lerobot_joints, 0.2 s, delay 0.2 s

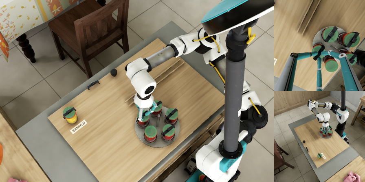R joints 128 14 -90 97 -68 93 82, 467 92 127, -1 0 -100, -100 -2 1, 15, tips 0 -14 199, 11 7 199, -13 7 200. Torso joints 148. Base. Camera 33 515 1461, 36 -32 -88, -67 -75 0
{"j1.pos": 128.2, "j2.pos": 13.8, "j3.pos": -90.2, "j4.pos": 96.9, "j5.pos": -68.5, "j6.pos": 92.7, "j7.pos": 82.1, "grip.pos": 9, "thumb_x.pos": 0.0, "thumb_y.pos": -14.0, "thumb_z.pos": 199.3, "index_x.pos": 11.4, "index_y.pos": 7.0, "index_z.pos": 199.3, "middle_x.pos": -13.1, "middle_y.pos": 7.3, "middle_z.pos": 200.0, "t1.pos": 148.3, "forward.pos": 0.0, "left.pos": 0.0, "turn_left.pos": 0.0}

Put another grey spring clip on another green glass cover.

{"j1.pos": 127.8, "j2.pos": 13.9, "j3.pos": -90.4, "j4.pos": 97.1, "j5.pos": -68.8, "j6.pos": 92.4, "j7.pos": 81.8, "grip.pos": 0, "thumb_x.pos": 0.0, "thumb_y.pos": -9.1, "thumb_z.pos": 197.9, "index_x.pos": 9.7, "index_y.pos": 3.2, "index_z.pos": 198.5, "middle_x.pos": -7.7, "middle_y.pos": 4.1, "middle_z.pos": 197.5, "t1.pos": 148.3, "forward.pos": 0.0, "left.pos": 0.1, "turn_left.pos": 0.0}
